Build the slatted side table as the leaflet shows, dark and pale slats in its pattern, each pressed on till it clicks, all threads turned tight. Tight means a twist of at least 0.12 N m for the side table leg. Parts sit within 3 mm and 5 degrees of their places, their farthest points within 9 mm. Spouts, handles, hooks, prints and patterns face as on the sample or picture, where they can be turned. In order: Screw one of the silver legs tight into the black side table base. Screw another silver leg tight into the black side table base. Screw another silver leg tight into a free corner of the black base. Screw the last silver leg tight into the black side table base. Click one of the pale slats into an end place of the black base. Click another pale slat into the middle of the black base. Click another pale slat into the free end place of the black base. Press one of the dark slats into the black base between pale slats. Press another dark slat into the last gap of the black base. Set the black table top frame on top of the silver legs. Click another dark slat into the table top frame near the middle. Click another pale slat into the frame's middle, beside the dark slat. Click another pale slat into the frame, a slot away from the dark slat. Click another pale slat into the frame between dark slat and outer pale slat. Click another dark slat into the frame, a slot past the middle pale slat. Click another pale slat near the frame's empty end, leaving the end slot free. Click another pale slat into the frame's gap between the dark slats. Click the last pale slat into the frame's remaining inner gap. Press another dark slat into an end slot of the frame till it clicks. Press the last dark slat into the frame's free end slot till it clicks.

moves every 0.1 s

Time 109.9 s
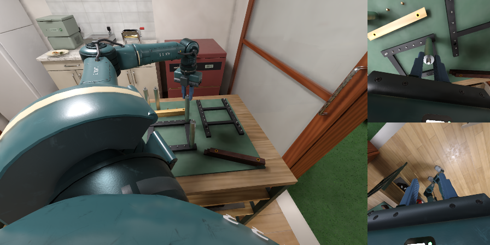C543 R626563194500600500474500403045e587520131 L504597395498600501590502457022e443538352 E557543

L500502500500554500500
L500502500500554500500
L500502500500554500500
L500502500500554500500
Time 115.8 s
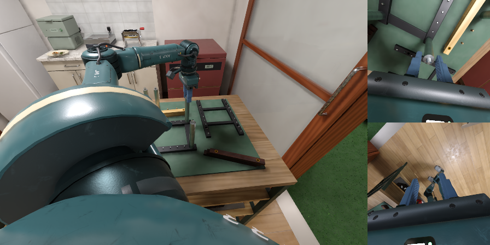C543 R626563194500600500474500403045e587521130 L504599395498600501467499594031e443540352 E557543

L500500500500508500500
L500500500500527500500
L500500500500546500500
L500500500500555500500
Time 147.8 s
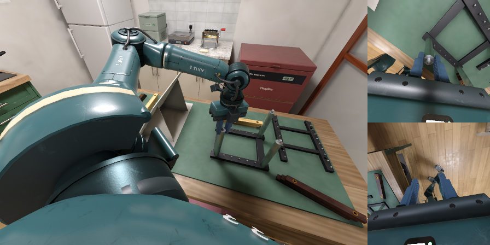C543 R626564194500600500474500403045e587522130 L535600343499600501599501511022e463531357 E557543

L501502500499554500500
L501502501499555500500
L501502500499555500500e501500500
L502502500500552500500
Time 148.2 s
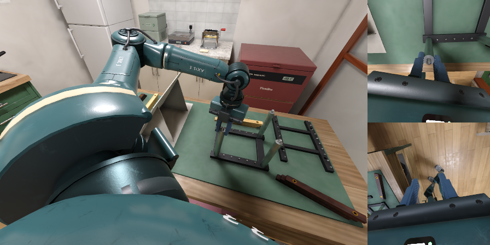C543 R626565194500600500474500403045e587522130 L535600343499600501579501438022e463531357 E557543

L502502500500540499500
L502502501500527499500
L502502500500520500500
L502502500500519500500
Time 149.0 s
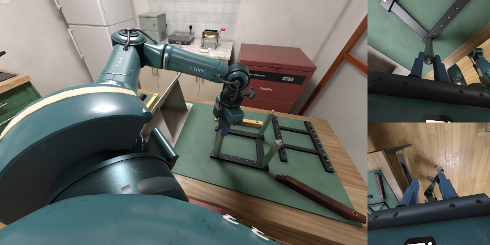C543 R626565194500600500474500403045e587522130 L535600343499600501511501401022e464531357 E557543

L502502500499552500500
L502502500499554500500e501499500
L502502500499555499500
L502502500499555499500
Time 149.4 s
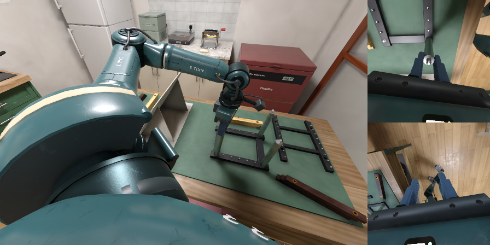C543 R626564194500600500474500403045e587522130 L535600343499600501439500421022e463531357 E557543

L502502500499554500500e502498500
L502502500499555500500
L502502500499554500500
L501502500499555500500
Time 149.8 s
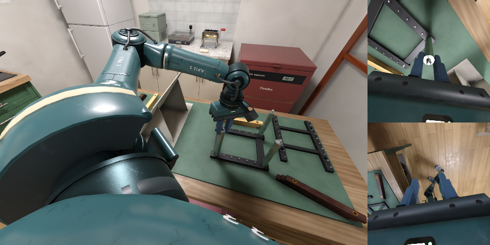C543 R626564194500600500474500403045e587522130 L535600343499600501401499487022e464531357 E557543

L501502500499555500500
L501502500499554500500e500499500
L501502500499555500500
L501502500500555500500
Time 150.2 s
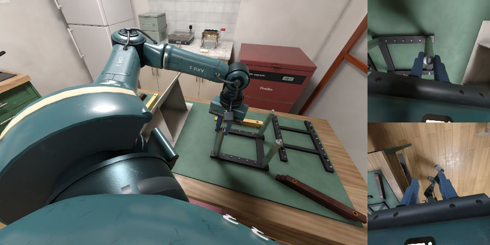C543 R626564194500600500474500403045e587522130 L535600343499600501420499561022e463531357 E557543

L501502500500554500500
L501502500499554500500e501499500
L501502500499555500500
L501502500500551500500
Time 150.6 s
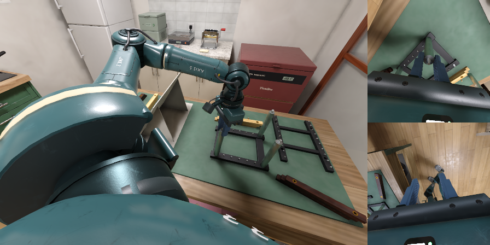C543 R626564194500600500474500403045e587522130 L535600343499600501485499599022e463531357 E557543

L501502500500533500500
hold
L501502500500503500500
hold
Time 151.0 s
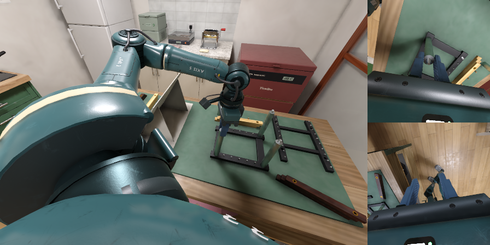C543 R626564194500600500474500403045e587522130 L535600343499600501505499600022e463532357 E557543

hold
L500500500
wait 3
L501501500500497500510
L502502500500490500509
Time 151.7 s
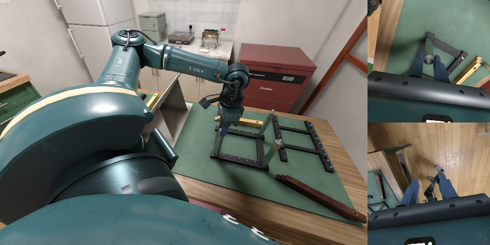C543 R626564194500600500474500403045e587522130 L535600343499600501504499600023e463532357 E557543

L501502500500472500500
L500500500500454500500
L500500500500446500500
L500500500500444500500e500498500
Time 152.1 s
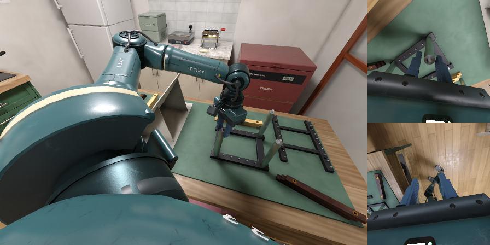C543 R626564194500600500474500403045e587522130 L535600343499600501449499586031e463533357 E557543

L500500500500443500500
L500500500500443500500
L500501500500443500500
L500500500500443500500e499499500
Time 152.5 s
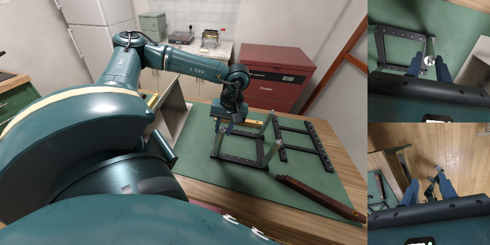C543 R626565194500600500474500403045e587522130 L535601343499600500402499522031e463533357 E557543

L500500500500442500500
L500500500500443500500
L500500500500443500500e499499500
L500500500501443500500
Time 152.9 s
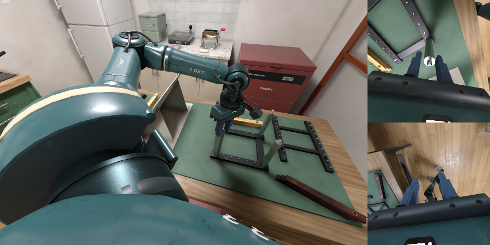C543 R626565194500600500474500403045e587522130 L535601343499600500418499442031e463533357 E557543

L500500500501443500500
L500500500500443500500e499500500
L500500500500443500500
L500500500500442500500
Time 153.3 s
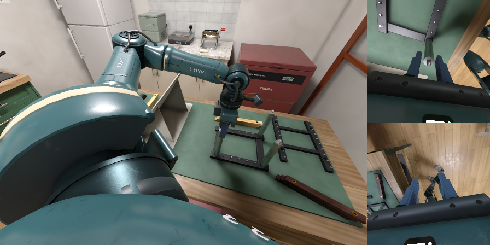C543 R626565194500600500474500403045e587522130 L535601343499600500477500403031e463533357 E557543

L500500500500443500500e499499500
L500500500500443500500
L500500500500443500500
L500500500500443500500e502498499
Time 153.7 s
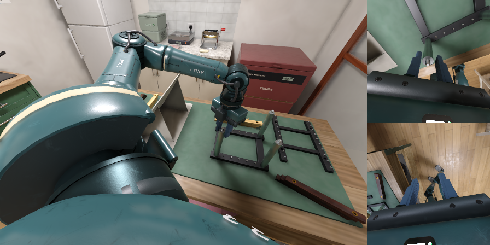C543 R626565194500600500474500403045e587522130 L535601343499600500565501424031e463533357 E557543

L500500500500443500500
L500499500500443500500
L500500500500443501500
L500500500500443501500e503497500
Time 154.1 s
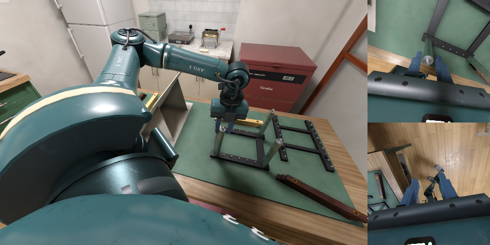C543 R626564194500600500474500403045e587521130 L535599343499600500600501496031e463531357 E557543

L500500500500443500500
L500500500501443500500
L500501500500443500500
L500500500500447500500
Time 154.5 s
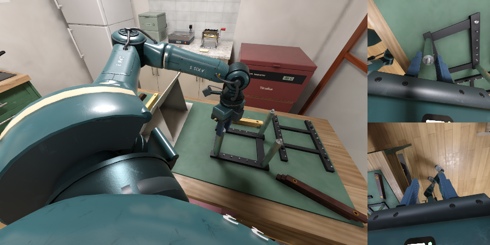C543 R626564194500600500474500403045e587521130 L535600343499600501571500571031e463531357 E557543

L500500500500465500500
hold
hold
hold
hold
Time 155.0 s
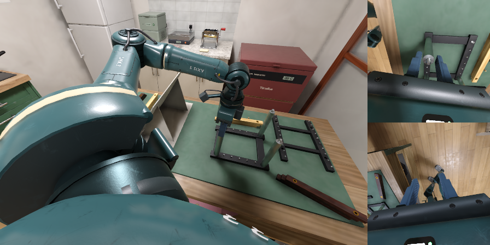C543 R626564194500600500474500403045e587521130 L535600343499600501546500589031e463531357 E557543

hold
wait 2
L499501500500502500469
L499501500500508500500
L500500500500526500500e501497500
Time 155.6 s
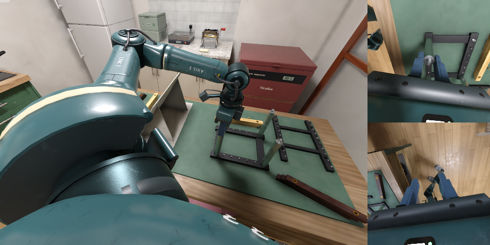C543 R626564194500600500474500403045e587522130 L535600343499600501554500584022e463532357 E557543

L500500500500545500500
L500500500500555500500
L501500501500557500500
L501500501500557500500e500498500
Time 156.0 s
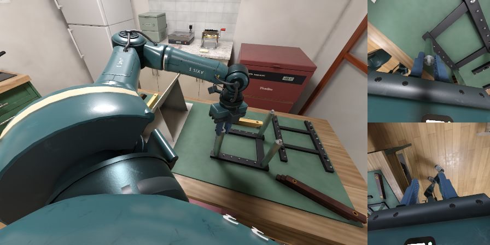C543 R626565194500600500474500403045e587522130 L535601343499600501598501521022e463532357 E557543

L501500501500557500500
L501500501500557500500
L501500501499557500500
L501500501500557500500e500499500
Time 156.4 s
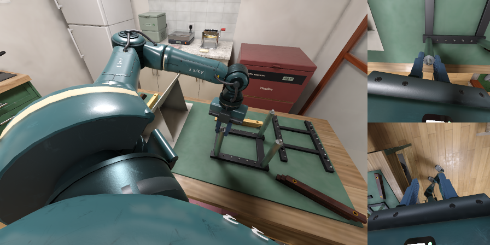C543 R626564194500600500474500403045e587522130 L535601343499600500582501443022e463532357 E557543

L502500501500557500500
L502500501500558500500
L502500501500557500500e502498500
L502500500500557500500
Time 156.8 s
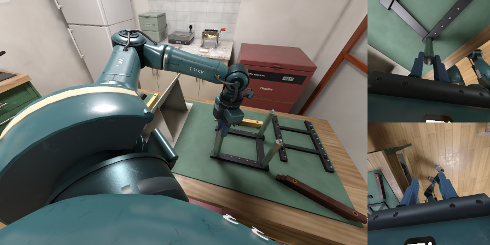C543 R626564194500600500474500403045e587522130 L535601343499600501513501401022e463532357 E557543

L502500500499557500500
L502500500499558500500
L502500500499557500500e502499500
L502500500499557499500
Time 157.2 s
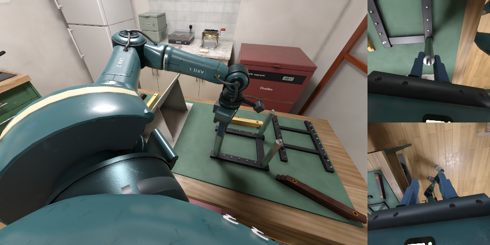C543 R626564194500600500474500403045e587522130 L535601343499600501436500424022e463532357 E557543

L502500499499557500500
L502500499499558500500
L502500499499558500500e502498500
L502500499499557500500
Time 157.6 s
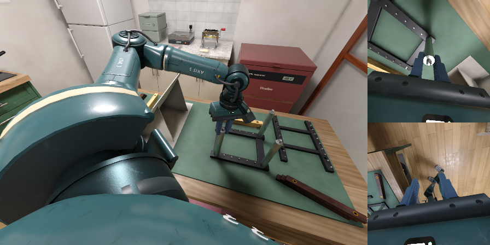C543 R626564194500600500474500403045e587522130 L535601343499600501401499486022e463532357 E557543

L501500499499557500500
L501500499499558500500
L501500499499558500500e500499500
L501500499499557500500
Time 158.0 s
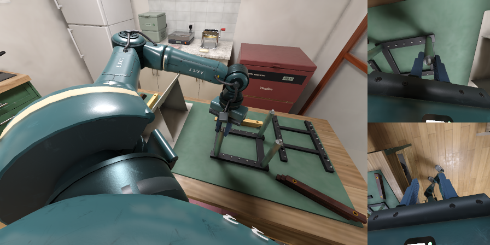C543 R626564194500600500474500403045e587522130 L535601343499600501423499564022e463532357 E557543

L501500499499557501500
L500500499499557501500e502498500
L500500499500553500500
L500500500500535500500
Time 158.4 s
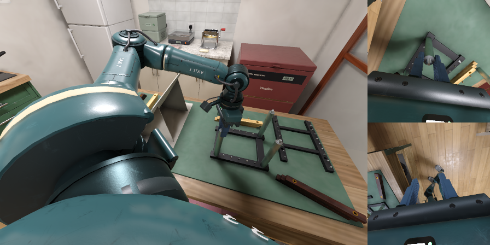C543 R626565194500600500474500403045e587522130 L535601343499600501500499600022e463532357 E557543

hold
L500500500500502500500
hold
L500500500500500500510
L500500500500497500509
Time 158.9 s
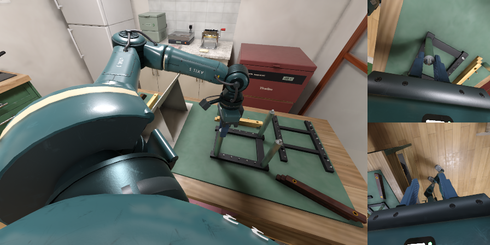C543 R626565194500600500474500403045e587522130 L535601343499600501505499600022e463532357 E557543

L500500500500490500500
L500500500500472500500
L500500500500454500500
L500500500500445500500e500499500
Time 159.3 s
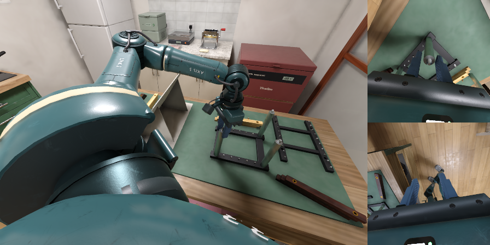C543 R626565194500600500474500403045e587522130 L535601343499600501477499597031e463533357 E557543

L500500500500444500500
L500500500500443500500
L500500500500442500500
L500500500500443500500e500498500
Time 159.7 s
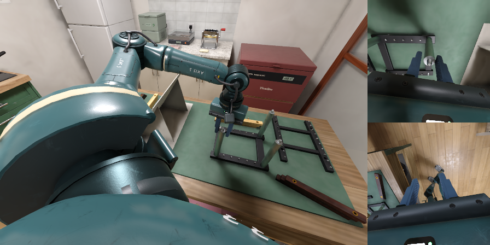C543 R626565194500600500474500403045e587522130 L535601343499600501413499549031e463533357 E557543

L500500500500443500500
L500500500500443500500
L500500500500443500500
L500500500500443500500e502497499
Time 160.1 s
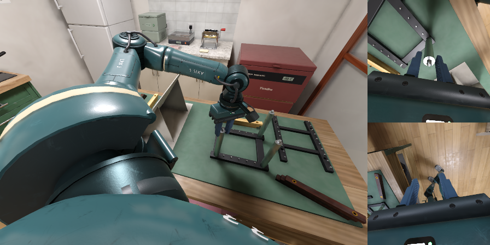C543 R626565194500600500474500403045e587522130 L535601343499600500408499460031e463533357 E557543

L500500500500443500500
L500499500500443500500
L500499500500443500500
L500500500500443500500
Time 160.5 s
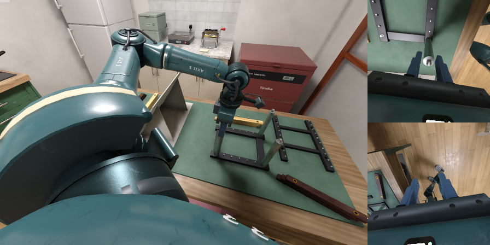C543 R626564194500600500474500403045e587521130 L535600343499600500458500409031e463531357 E557543

L500501500500443501500e502497500
L500500500500444501500
L500500500501443500500
L500500500501443500500
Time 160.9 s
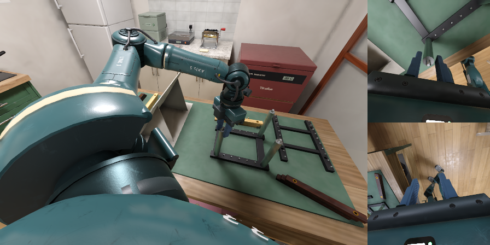C543 R626564194500600500474500403045e587522130 L535600343499600500548501412031e463531357 E557543

L500500500500443500500
L500500500500443500500e500498500
L500500500500443500500
L500500500500443500500
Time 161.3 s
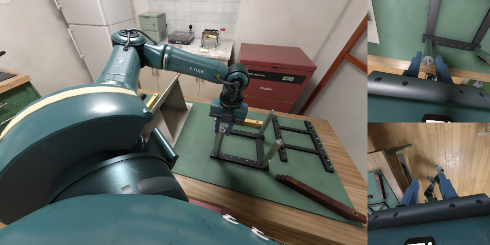C543 R626565194500600500474500403045e587522130 L535601343499600500597501475031e463532357 E557543

L500501500500443500500
L500500500500443500500e500499500
L500500500500443500500
L500500500500443500500
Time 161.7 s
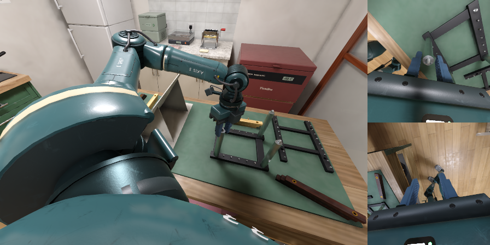C543 R626565194500600500474500403045e587522130 L535601343500600500583500555031e463532357 E557543

L500500500500447501500
L500500500500466501500
L500500500500486500500
hold
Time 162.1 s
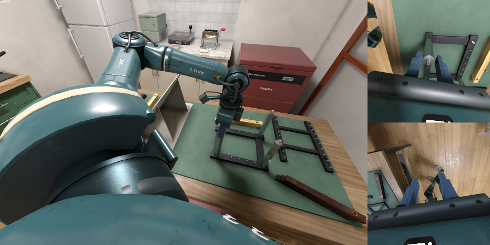C543 R626565194500600500474500403045e587522130 L535601343499600500546500589031e463533357 E557543

hold
L500500500500503500469e502496499
L500500500500509500500
L500499500500527500500
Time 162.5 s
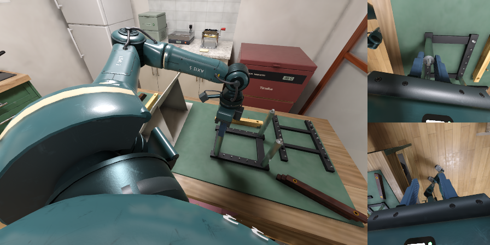C543 R626564194500600500474500403045e587521130 L535600343499600500550500586023e463531357 E557543

L500499500500545500500
L500499500500555500500
L501499501500557500500e502497500
L501499501500557500500
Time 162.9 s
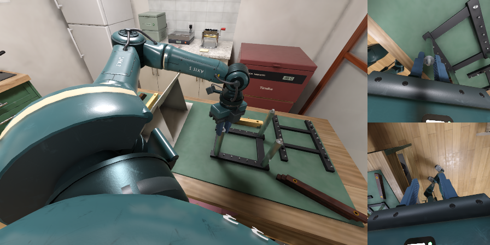C543 R626564194500600500474500403045e587521130 L535601343499600500595501531022e463531357 E557543

L501499501500557500500
L501499501500557500500
L501499501500557500500
L501499501500558500500e501498500
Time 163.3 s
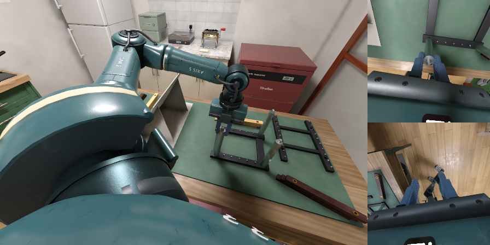C543 R626564194500600500474500403045e587522130 L535601343499600501587501451022e463532357 E557543

L502499501500558500500
L502499501500558500500
L502499501500557500500
L502499500500557500500e501498500
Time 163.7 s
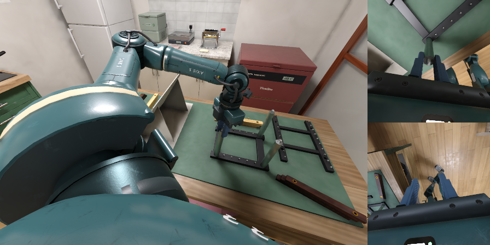C543 R626565194500600500474500403045e587522130 L535601343499600501522501403022e463533357 E557543

L502499500499557500500
L502499500499557500500
L502499500500558500500
L502499500500557500500e501498500
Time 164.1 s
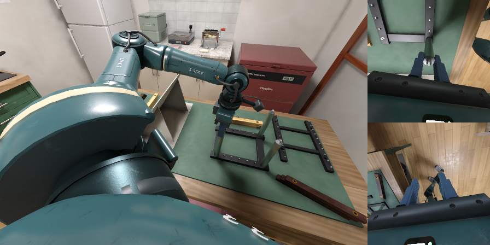C543 R626565194500600500474500403045e587522130 L535601343499600501443500418022e463533357 E557543

L502499500499557500500
L502499499499557500500
L502499499499557500500
L501499499499558500500e500498500
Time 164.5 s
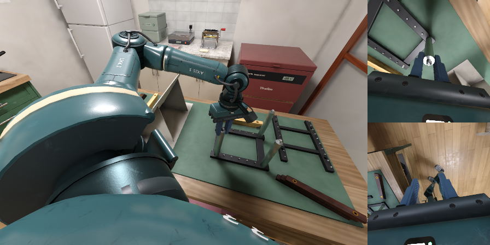C543 R626564194500600500474500403045e587522130 L535601343499600501401499487022e463533357 E557543

L501499499499557500500
L501499499500558500500
L501499499499557500500
L501499499499558500500e500498500
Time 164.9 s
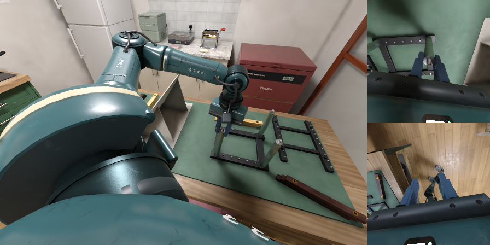C543 R626565194500600500474500403045e587522130 L535601343499600501423499564022e463533357 E557543

L501499499500558500500
L501499499500558500500
L500499500500554500500
L500499500500534500500
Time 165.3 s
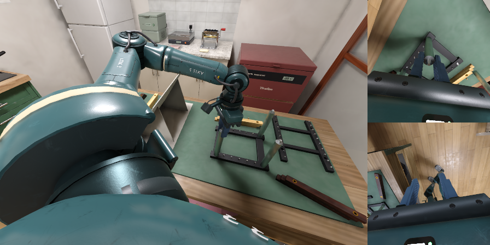C543 R626565194500600500474500403045e587522130 L535601343499600501485499599022e463533357 E557543

L500499500500513500500
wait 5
L500498500
hold
hold
L501498500500497500510
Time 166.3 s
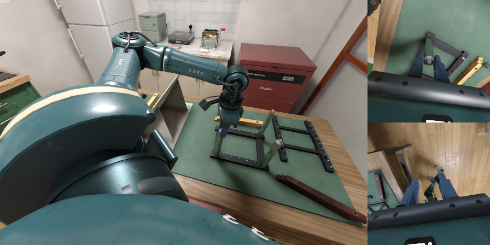C543 R626565194500600500474500403045e587522130 L535601343500600501505499600022e463533357 E557543

L501498500500491500509e501497500
L500499500500475501500
L499500500500460501500
L499501500500452500500e499500500
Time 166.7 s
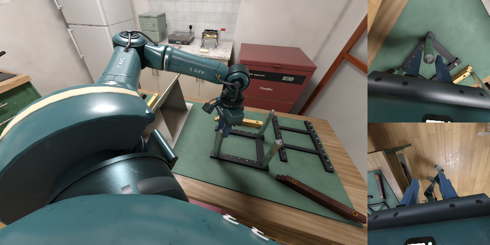C543 R626565194500600500474500403045e587522130 L535601343499600501472499596031e463533357 E557543

L499501500500451500500
L500500500500450500500
L500500500500450500500e499499500
L500500500500450500500
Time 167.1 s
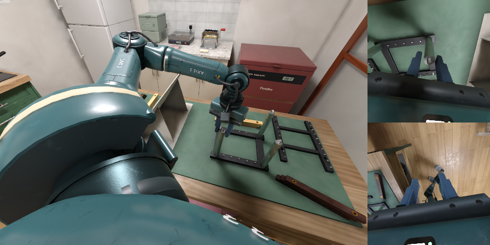C543 R626565194500600500474500403045e587522130 L535601343499600501416499554031e463533357 E557543

L500500499500451500500
L500500500500451500500
L500500500500450500500e499498500
L500500500500450500500
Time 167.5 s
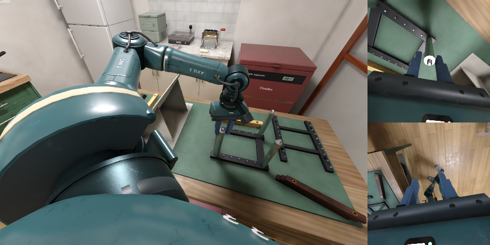C543 R626565194500600500474500403045e587522130 L535601343499600500400499494031e463533357 E557543

L500500500501450500500
L500500500501451500500
L500500500500454500500e500498500
L500500500500470500500
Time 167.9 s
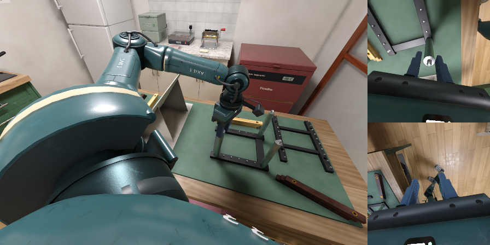C543 R626565194500600500474500403045e587522130 L535601343499600501429500430031e463533357 E557543

hold
hold
hold
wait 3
L500501500
